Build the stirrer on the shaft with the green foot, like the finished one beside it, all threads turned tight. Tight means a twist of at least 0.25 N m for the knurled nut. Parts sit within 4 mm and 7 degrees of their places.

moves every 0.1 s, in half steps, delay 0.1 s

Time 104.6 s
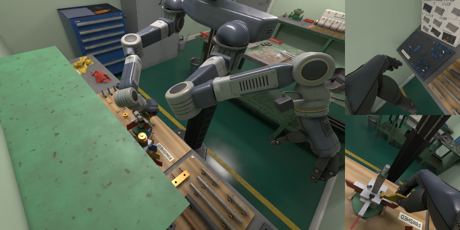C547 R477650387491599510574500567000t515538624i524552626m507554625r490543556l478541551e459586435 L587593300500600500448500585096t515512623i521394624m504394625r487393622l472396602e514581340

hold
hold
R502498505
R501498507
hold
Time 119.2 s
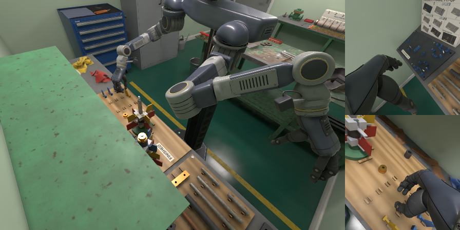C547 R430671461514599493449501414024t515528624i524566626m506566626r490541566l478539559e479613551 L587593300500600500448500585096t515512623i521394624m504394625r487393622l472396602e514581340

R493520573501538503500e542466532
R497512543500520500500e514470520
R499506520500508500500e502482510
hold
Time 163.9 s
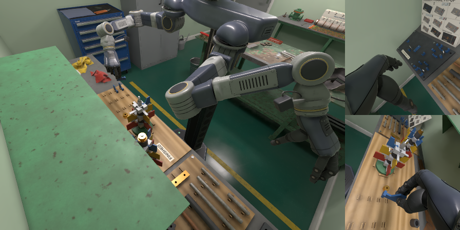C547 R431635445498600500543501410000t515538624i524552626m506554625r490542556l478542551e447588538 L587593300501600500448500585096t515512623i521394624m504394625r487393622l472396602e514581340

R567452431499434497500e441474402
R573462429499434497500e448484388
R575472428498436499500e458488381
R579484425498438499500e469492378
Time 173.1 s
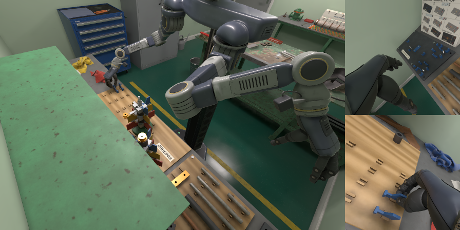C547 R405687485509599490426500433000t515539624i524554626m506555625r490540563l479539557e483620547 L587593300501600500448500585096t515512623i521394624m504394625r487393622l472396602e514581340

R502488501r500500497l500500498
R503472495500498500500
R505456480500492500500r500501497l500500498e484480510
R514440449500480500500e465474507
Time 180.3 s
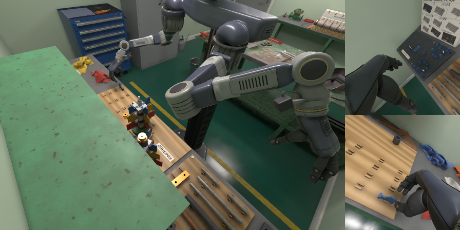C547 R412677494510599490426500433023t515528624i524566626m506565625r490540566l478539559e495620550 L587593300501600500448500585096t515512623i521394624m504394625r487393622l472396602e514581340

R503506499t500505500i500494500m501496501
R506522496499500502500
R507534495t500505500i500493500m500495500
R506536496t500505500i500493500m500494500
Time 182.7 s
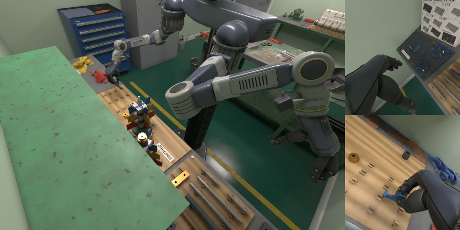C547 R416667471514599493432504427000t515538624i524553626m507554625r490542556l478541551e484619548 L587593300501600500448500585096t515512623i521394624m504394625r487393622l472396602e514581340

R539438403e441490475
R548438407498498504500e447496472
R555440411e450502466
R559442415496502503500e450504457
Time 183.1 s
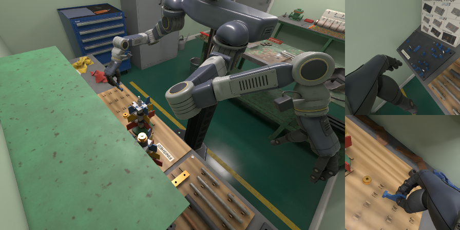C547 R425654450512599494435503424000t515538624i524553626m507554625r490543556l478541551e471617543 L587593300501600500448500585096t515512623i521394624m504394625r487393622l472396602e514581340

R564444415e445504449
R565446416497504501500e437502438
R565450418496504500500e436498426
R565452418496506498500e434494412
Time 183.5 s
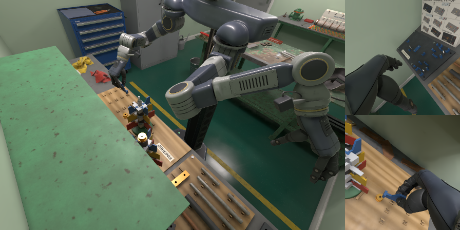C547 R438642431511599492434501425000t515538624i524553626m507554625r490543556l478541551e459618531 L587593300501600500448500585096t515512623i521394624m504394625r487393622l472396602e514581340

R566462419499506497500e437492400
R567476422498506499500e449492395
R558490435499506502500e464494409
R541500458499506502500
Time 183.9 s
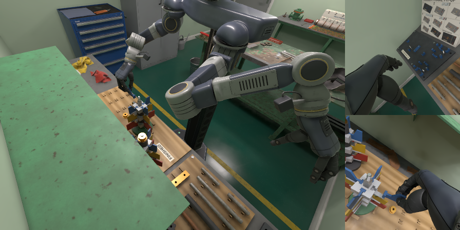C547 R452635414511599490430501428000t515538624i524553626m507554625r490543556l478541551e446616511 L587593300501600500448500585096t515512623i521394624m504394625r487393622l472396602e514581340

R524502478
hold
R501500503
hold
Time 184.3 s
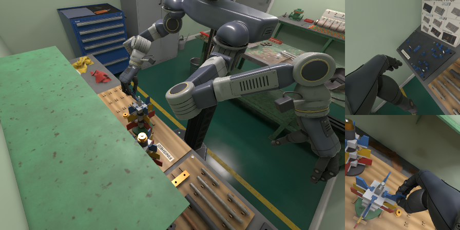C547 R457636409510599490429500430000t515538624i524553626m507554625r490543556l478541551e444616501 L587593300500600500448500585096t515512623i521394624m504394625r487393622l472396602e514581340

hold
R502504501496504503500
R502508501494510504500
R502512501
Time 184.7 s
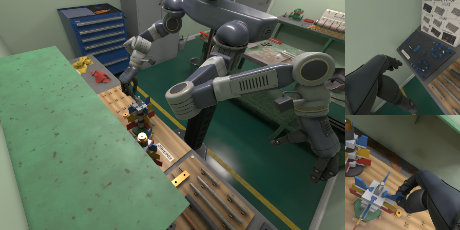C547 R456637409509599488427498431000t515538624i524553626m507554625r490543556l478541551e445617501 L587593300500600500448500585096t515512623i521394624m504394625r487393622l472396602e514581340

R501514503499502502500
R501516503
R501516503
R503516504500502500500
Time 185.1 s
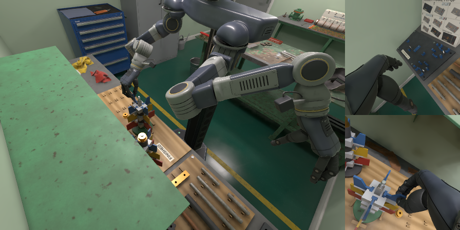C547 R456640409508599487426497433000t515538624i524553626m507554625r490543556l478541551e446619502 L587593300500600500448500585096t515512623i521394624m504394625r487393622l472396602e514581340

R502514505
R502510505
R501506503
hold
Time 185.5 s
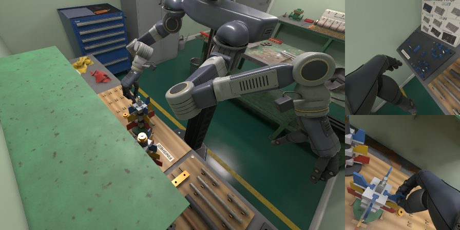C547 R457643409508599487425497434000t515538624i524553626m507554625r490543556l478541551e448621504 L587593300500600500448500585096t515512623i521394624m504394625r487393622l472396602e514581340

hold
R501500503t502510497i499494498m499496499
R501498503t501503499i500498499m500499499
R500492504t500499500i500501500m500501500
R500484504t500498500i500502500m500502500e490488497
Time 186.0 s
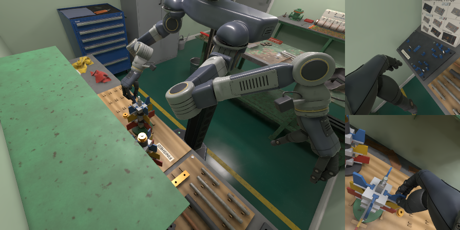C547 R456643409508599487425497434001t515538624i524553626m506554625r490543556l478541551e448621504 L587593300500600500448500585096t515512623i521394624m504394625r487393622l472396602e514581340

R494468508500504500500t500497500i500503500m500503500e485482495
R482458514500508500500t500496500i499504500m500504500e483480494
R446470520499526497500t500489500i500515500m500512500r500498504l500499501e490488502
R405490525501544494500t500481500i499516499m500519500l501498505e497496510
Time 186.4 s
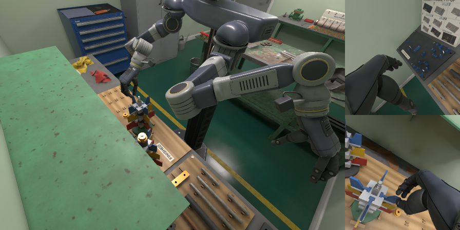C547 R454637410507599487423497436008t515534624i524556626m506558625r490543556l478541551e446618503 L587593300500600500448500585096t515512623i521394624m504394625r487393622l472396602e514581340

R388516525501552494500t500478500i500519500m500521500r500498507l500499504e505502509
R387536521500554496500t500485500i500516500m500515500r500500504l500499503e505508503
R392552512499552497500t500493500m500508500r500500504l500500502e506512492
R398562508500548500500e506512483
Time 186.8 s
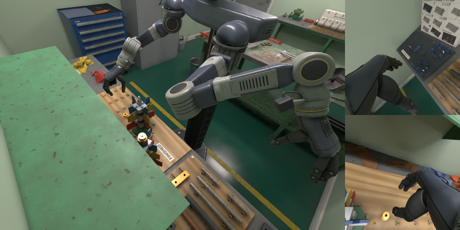C547 R432640414507599485406501467051t515513624i524578626m506580625r490541562l478540556e446618504 L587593300500600500448500585096t515512623i521394624m504394625r487393622l472396602e514581340

R402570505500546500500l501500502e507512477
R403572506499546502500r500500502e503510470
R406572510497546501500l500500502e501506467
R406570514496544503500r500499501
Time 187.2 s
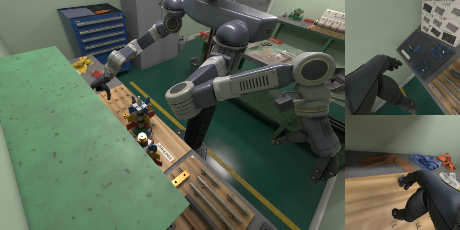C547 R412652415503599483400503498057t515511624i524583626m506583625r490541564l479539558e447620500 L587593300500600500448500585096t515512623i521394624m504394625r487393622l472396602e514581340

R404566518496544505500l500500501
R407564521494544504500
R413560524493542505500
R421556524494538508500
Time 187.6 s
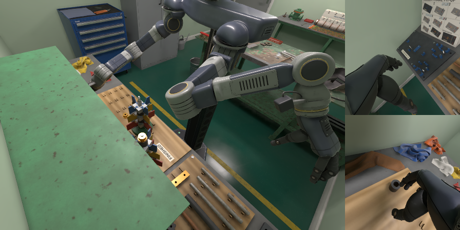C547 R391667417496598481405502531057t515511624i524583626m506583625r490540566l478539559e447621492 L587593300500600500448500585096t515512623i521394624m504394625r487393622l472396602e514581340

R442542518494526508500
R465524512495516506500
R485510508
hold
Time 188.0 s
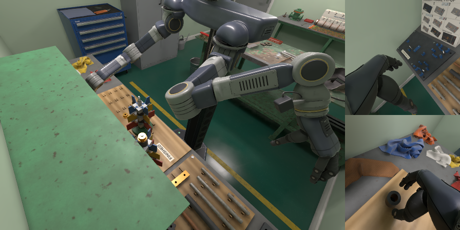C547 R375678421487597478416501554057t515511624i524583626m506583625r490540566l478539559e447620485 L587593300501600500448500585096t515512623i521394624m504394625r487393622l472396602e514581340

hold
R502498501
hold
hold
hold
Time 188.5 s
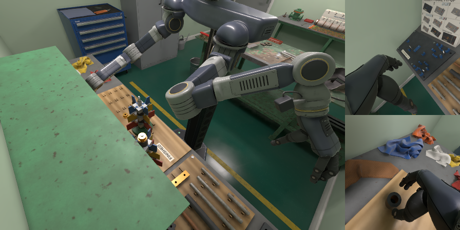C547 R374679421486597478416500554057t515511624i524583626m506583625r490540566l478539559e447620485 L587593300500600500448500585096t515512623i521394624m504394625r487393622l472396602e514581340

R502498501
hold
hold
hold
R499514502500502500500t500505500i500495500m500495500e497494492
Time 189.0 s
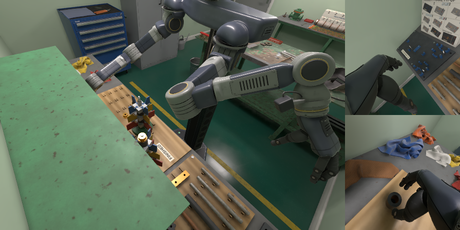C547 R374679421486597478416500554057t515511624i524583626m506583625r490540566l478539559e447620484 L587593300500600500448500585096t515512623i521394624m504394625r487393622l472396602e514581340

R499530502
R498536499t500505500i500495500m500495500
R497536496t500504500i500495500m500495500
R497526496t500504500i500494500m500495500
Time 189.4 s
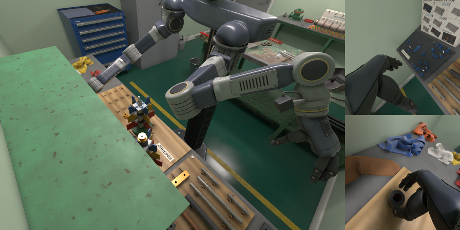C547 R374685421486597479416500555047t515516624i524577626m506577625r490540566l478539559e447620482 L587593300500600500448500585096t515512623i521394624m504394625r487393622l472396602e514581340

R499516497t500504500i500494500m500495500
R500508500t500504500i500494500m500495500
Rt500504500i500494500m500495500
Rt500499500i500493500m500498500
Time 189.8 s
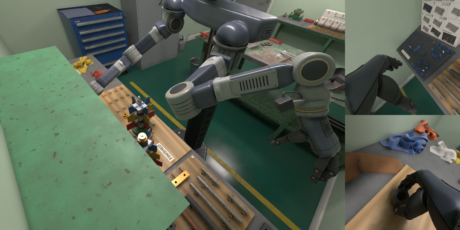C547 R373689420486597479416500555037t515519625i524570626m506571625r490540566l478539559e448620479 L587593300500600500448500585096t515512623i521394624m504394625r487393622l472396602e514581340

Rt500506499i499497499m500498499
Rt501514497i499495498m500496498r500500497l500500498
Rt501517497i499495498m500494498l501500497
Ri499493498r500500497
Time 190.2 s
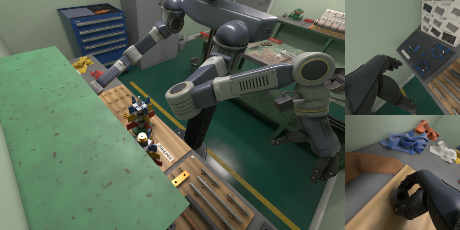C547 R373689420486597478416500555034t515520624i524569626m506570625r490540564l478539558e448620479 L587593300500600500448500585096t515512623i521394624m504394625r487393622l472396602e514581340

R501496503t501516497i499491498m500493498r500500497l501501498
R501492503l500500498
R504486502t502516497m500492498r500500497l500500498
R510466498499492502500t502517496i499490498r500500497l500500498
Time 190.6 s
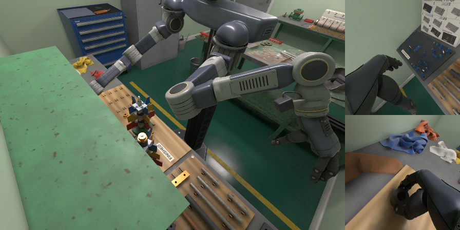C547 R373688420486597479416500555033t514521624i524569625m506570625r491540561l479540555e448620479 L587593300501600500448500585096t515512623i521394624m504394625r487393622l472396602e514581340

R522446491500482500500l500501498
R542428483500468500500r499501498l500501498e496502549
R558420477500456500500t503518496m499492497l500501498e497502556
R570420474501448498500e500500555
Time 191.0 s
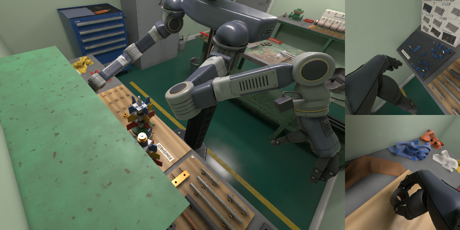C547 R380676417490597476408500539033t515521624i525569626m507569625r490541558l479541553e447621487 L587593300500600500448500585096t515512623i521394624m504394625r487393622l472396602e514581340

R576422473501444498500r500501499l500501499e499496548
R578422472500440500500e496492545
R582422473500440500500e494488539
R587424478500440500500m500493498r500501499e493484537
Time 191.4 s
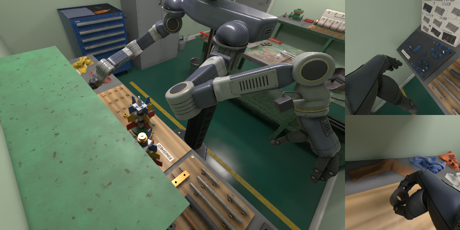C547 R396659411500597475400500498033t515521624i525569626m506569625r490541557l478542551e447620498 L587593300501600500448500585096t515512623i521394624m504394625r487393622l472396602e514581340

R587424480498438499500e490480533
R590424484498438499500e489476528
R592424485498440499500e486474520
R591424487498442499500e482470514
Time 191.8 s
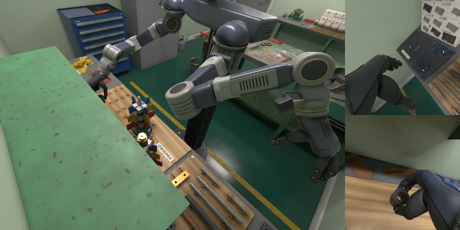C547 R416643407511597477411499455033t515521624i525569626m506569625r490542556l478542551e445617506 L587593300501600500448500585096t515512623i521394624m504394625r487393622l472396602e514581340

R591424487498442499500e479466506
R592424485497442496500e478464496
R595426484497440496500e475460483
R598434481498440499500
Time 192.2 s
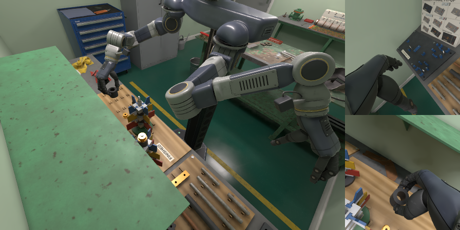C547 R436628404520596483438499422033t515521624i525569626m506569625r490542556l478542551e441610507 L587593300501600500448500585096t515512623i521394624m504394625r487393622l472396602e514581340

R601446480500438500500
R604472479501440498500
R597498479501444498500
R572514484500460500500i498489497r500501499
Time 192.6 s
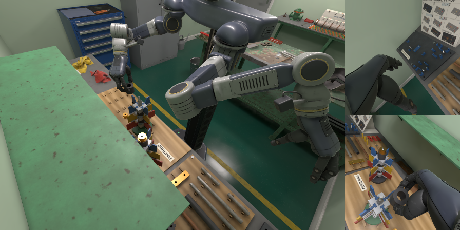C547 R455619401525597493473500404033t515521624i525569626m506569625r490542556l478542551e437604500 L587593300501600500448500585096t515512623i521394624m504394625r487393622l472396602e514581340

R544518492500476500500e500502482
R521512499
hold
R500498504498500499500
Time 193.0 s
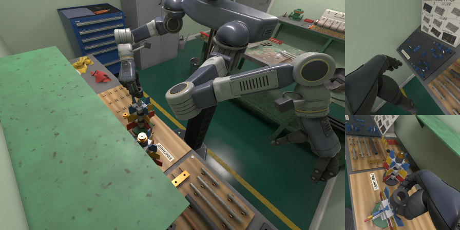C547 R466623399526597499494500400033t515521624i524569626m506569625r490543556l478542551e437605495 L587593300500600500448500585096t515512623i521394624m504394625r487393622l472396602e514581340

hold
R501496503500500500500
R502498501
R502502501500500504500
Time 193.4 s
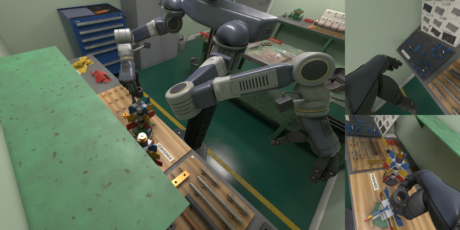C547 R466623399526597499494500400033t515521624i524569626m506569625r490543556l478542551e437605496 L587593300500600500448500585096t515512623i521394624m504394625r487393622l472396602e514581340

R501506503498500508500
R501514503
R501524503
R500530504
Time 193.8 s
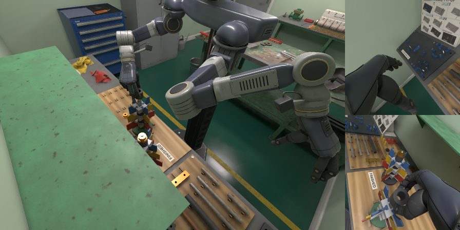C547 R466626398522597498494499400033t515521624i524569626m506569625r490543556l478542551e437606496 L587593300500600500448500585096t515512623i521394624m504394625r487393622l472396602e514581340

R500534504
R501536503
R503536504
R501524503
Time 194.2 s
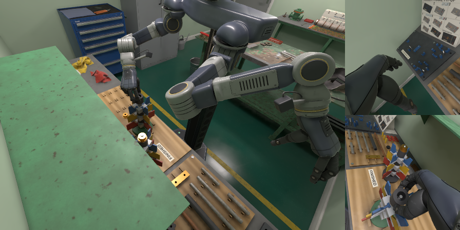C547 R466634399522597498495499400033t515521624i524569626m506569625r490543556l478542551e440611498 L587593300500600500448500585096t515512623i521394624m504394625r487393622l472396602e514581340

R501514503
R501512503
R503516504
R501512503
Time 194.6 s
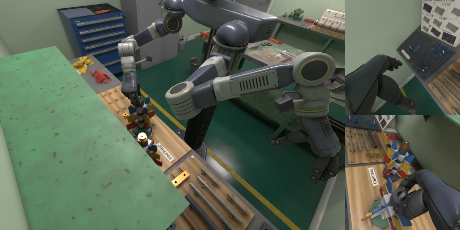C547 R466638399522597498494499400033t515521624i524569626m506569625r490543556l478542551e442613499 L587593300500600500448500585096t515512623i521394624m504394625r487393622l472396602e514581340

R501508503e499498502
Rt501518496i498489497m501494498
hold
hold
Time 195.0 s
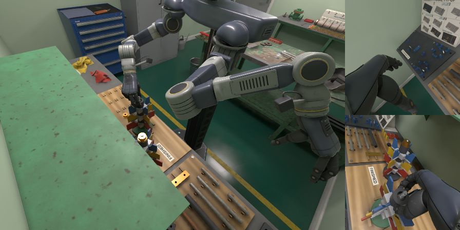C547 R466640399522597498494499400033t515521624i524569626m506569625r490543556l478542551e442614499 L587593300500600500448500585096t515512623i521394624m504394625r487393622l472396602e514581340

hold
Rt501513497i498492498m500496499
Rt500505499i499497499m500498499
R500496504t500499500i500501500m500501500
R500494504t500498500i500502500m500502500
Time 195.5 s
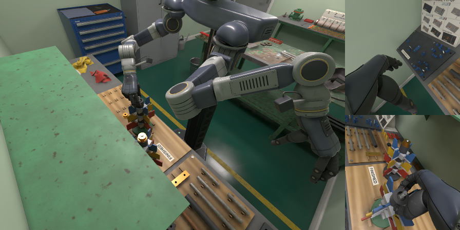C547 R466640399522597498494499400034t515520624i524570626m506569625r490543556l478542551e442614499 L587593300500600500448500585096t515512623i521394624m504394625r487393622l472396602e514581340

R499490502t500497500i500503500m500503500
R496484503t500496500i500504500m500504500
R491470505499498502500t500496500i500507500m500506500r500498504l501498502
R483458507501494503500t500499500i500505500l500499503
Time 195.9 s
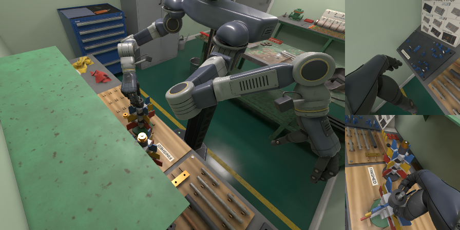C547 R466638399522597498494499400040t515517624i524573626m506572625r490543556l478542551e442613499 L587593300500600500448500585096t515512623i521394624m504394625r487393622l472396602e514581340

R467466513499482506500r500498507l500498506
R449488522497468510500l500500504
R442516532498464513500r500500504l500500502
R443540539498466513500r500500502l500500502
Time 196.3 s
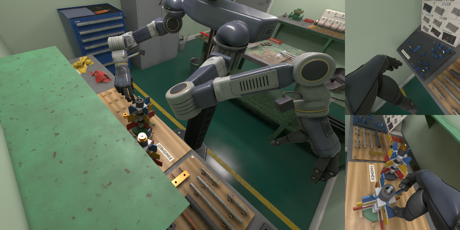C547 R456633402517599500511498401046t515516624i524578626m506577625r490540563l478540557e439608500 L587593300500600500448500585096t515512623i521394624m504394625r487393622l472396602e514581340

R450562542498468513500r500500502e515516532
R457580546498470513500r500500502e521522530
R464590542497470510500l501500501e524530523
R468594538498470508500e522530513
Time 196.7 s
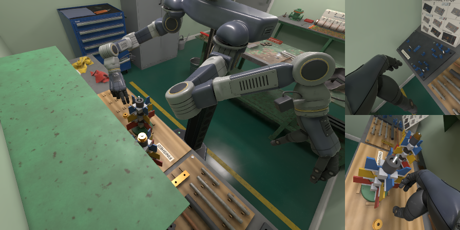C547 R445647410508600502534499406046t515516624i524578626m506577625r490540565l478540558e442612506 L587593300500600500448500585096t515512623i521394624m504394625r487393622l472396602e514581340

R471596532499470506500e519526503
R476596531497468505500l500499501e517524497
R482592531496468507500e514522494
R487586531496470507500e512520493
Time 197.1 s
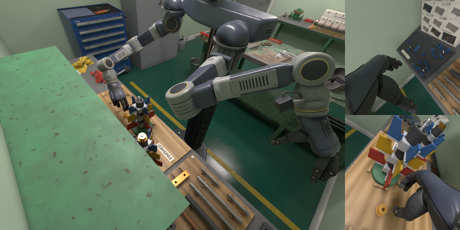C547 R439669417503600501555499416046t515516624i524578626m506577625r490541566l479539559e447618508 L587593300500600500448500585096t515512623i521394624m504394625r487393622l472396602e514581340

R490564524497478505500
R497540516498486504500
R500518509
hold
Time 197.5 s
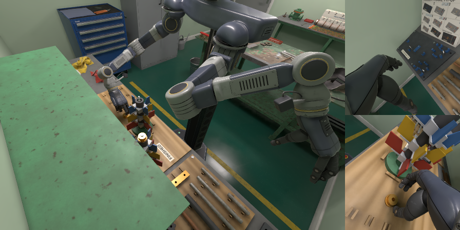C547 R437680421500600500566500425046t515516624i524578626m506577625r490541566l478539560e449622507 L587593300500600500448500585096t515512623i521394624m504394625r487393622l472396602e514581340

hold
hold
R500512500500498500500t500505500i500494500m500495500
R503528499
R503536499t500505500i500494500
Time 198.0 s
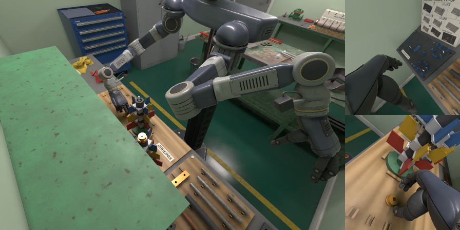C547 R437682421500600500567500426044t515517624i524577626m506576625r490541566l478539560e450622507 L587593300500600500448500585096t515512623i521394624m504394625r487393622l472396602e514581340

R501536503t500504500i500494500m500495500
R501528503t500504500i500494500
R502518501t500504500i500494500m500496500
Rt500504500i500494500m500495500
